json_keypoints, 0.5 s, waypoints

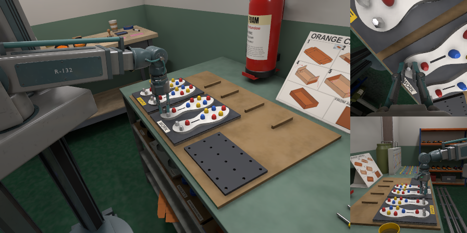R 264 446 53, 0 -1 -100, 88 47 -1, 16. Base. Camera 740 -208 525, -46 70 -54, 87 47 -12
{"arm": {"points": [264.2, 446.7, 173.3, 247.6, 437.4, 53.4, 279.7, 454.7, 53.1]}, "base": [0.0, 0.0, 0.000]}

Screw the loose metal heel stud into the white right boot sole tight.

{"arm": {"points": [264.2, 446.7, 177.3, 240.8, 434.2, 57.5, 286.4, 457.8, 57.1]}, "base": [0.1, 0.0, 0.000]}
